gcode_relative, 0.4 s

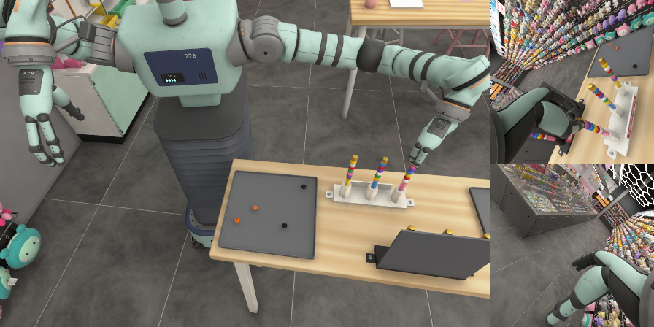R 527 -84 1250, 0 0 -100, 100 0 0, 81, tips 13 -10 103, 18 89 104, 3 90 105. L 394 591 990, 1 0 -100, -79 62 -1, 5, tips 16 -31 104, 20 -48 106, 5 -48 105. Base. Camera 866 248 1592, -62 -9 -78, -3 100 -9

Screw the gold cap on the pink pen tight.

T2 G91 G1 X0.3 Y0.2 Z-0.1 A0.3 B0.1 C-19.2 S0.0
T2 M100 (thumb) -2.4 0.0 -0.8
T2 M100 (index) 0.7 0.7 -1.0
T2 M100 (middle) -0.3 -1.0 0.8
